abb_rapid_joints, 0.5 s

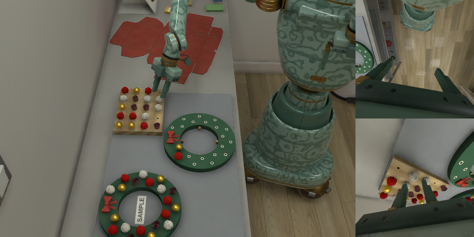R joints 83 103 -98 113 76 -55 68, 384 -577 82, 37 -21 -91, 50 86 0, 37. L joints 132 19 -94 118 150 -100 126, 348 28 311, 0 0 -100, 0 100 0, 110. Torso joints 259. Base. Camera 1392 -209 1105, -65 -19 -74, -28 96 0
T_ROB_R: MoveAbsJ [82.9,103.2,-97.9,112.8,76.3,-55.5,68.1], vmax, fine, tool0;
T_ROB_R: g_MoveTo 36.8;
T_ROB_L: MoveAbsJ [132.1,19.2,-93.7,117.8,149.8,-99.6,126.4], vmax, fine, tool0;
T_ROB_L: g_MoveTo 110.0;
Set_torso [258.6];
Set_base [0.0,0.0,0.0];

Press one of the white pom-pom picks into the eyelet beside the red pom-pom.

T_ROB_R: MoveAbsJ [81.1,100.9,-100.8,110.7,71.5,-50.9,70.1], vmax, fine, tool0;
T_ROB_L: MoveAbsJ [132.1,19.3,-93.7,117.9,149.8,-99.6,126.4], vmax, fine, tool0;
Set_base [0.1,0.1,0.0];
